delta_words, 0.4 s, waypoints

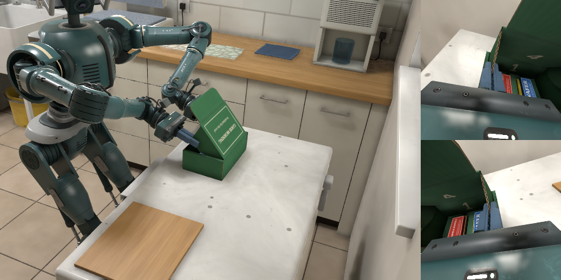R -12 642 1096, 85 32 -41, -43 1 -90, 2. L 70 647 1267, 88 27 -38, -39 -2 -92, 2. Base. Camera 748, 3 50 87, 100 -5 0

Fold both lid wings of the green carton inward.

R right 2 down 1 away 3 ccw 1 tipleft 1 open 14 L right 1 down 2 near 2 tipaway 1 close 2 B500500500
